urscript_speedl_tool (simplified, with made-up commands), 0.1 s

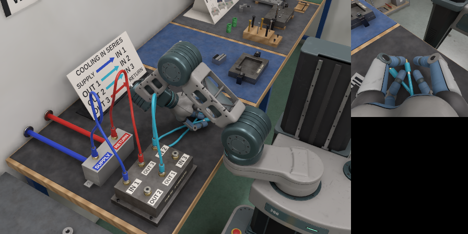R 112 949 1013, 75 63 19, -26 55 -79, 33, tips 0 -26 157, 26 0 158, 0 26 157, -26 0 157. Base. Camera 1833, 0 69 73, 100 0 0

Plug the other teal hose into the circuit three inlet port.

speedl(in_tool([0.029, 0.026, -0.008, 0.00, 0.00, 0.00]), a=5)
rq_move(203)
set_thumb([0.000, 0.000, 0.000])
set_index([0.000, 0.000, 0.000])
set_middle([0.000, 0.000, 0.000])
set_ring([0.000, 0.000, 0.000])
set_base([0.000, 0.000, 0.00])
